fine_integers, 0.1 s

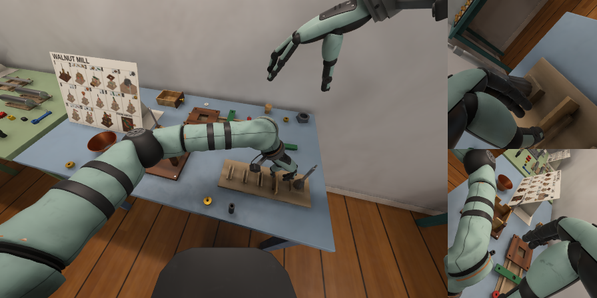R 439 -141 371, 0 0 -100, 41 91 0, 81, tips 13 -10 103, 18 89 104, 3 90 105. L 393 -188 63, 1 0 -100, 24 97 1, 23, tips 13 -22 104, 18 -57 105, 4 -57 105. Base. Head 0 43. Camera 165 -2 518, 60 0 -80, 0 -100 0
43949,-14133,37099,6657,30667,-25,8060,1268,-1045,10327,1781,8913,10422,345,8974,10524,39312,-18783,6274,3720,31142,73,2278,1288,-2160,10409,1751,-5690,10501,375,-5706,10517,0,0,0,0,7494

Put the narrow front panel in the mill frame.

43948,-14145,37094,6658,30667,-34,8060,1258,-1031,10331,1784,8895,10429,337,8960,10529,39235,-18690,5006,3871,31213,-65,2276,1304,-2155,10406,1749,-5696,10500,378,-5712,10514,-6,-7,-2,-3,7492
